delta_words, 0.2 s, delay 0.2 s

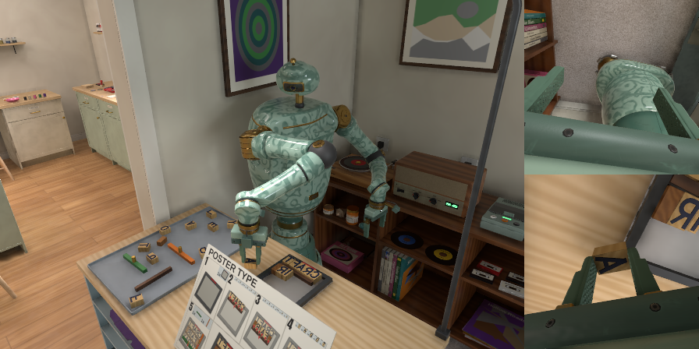R -68 772 990, -1 100 1, 98 1 -20, 39. L 466 949 1403, 0 100 0, -76 0 -65, 110. Base. Camera 1711, -2 42 91, 100 4 0

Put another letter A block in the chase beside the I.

R right 99 down 3 near 24 ccw 40 close 9 L up 1 tipaway 0 B500500500
